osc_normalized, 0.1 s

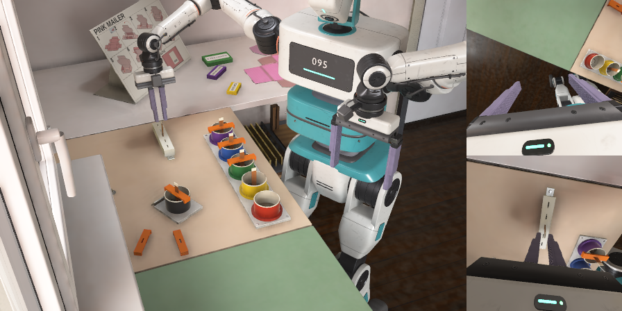R 261 -547 103, 9 15 -98, -86 50 0, 19. L 358 257 298, 0 0 -100, 0 -100 0, 128. Base. Camera 1322 710 1079, -61 -54 -58, -65 76 -3

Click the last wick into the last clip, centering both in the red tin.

[0.000, 0.000, -0.043, 0.000, 0.000, 0.000, 0.71, 0.000, 0.000, 0.000, 0.000, 0.000, 0.000, -1.00, 0.000, 0.000, 0.000]
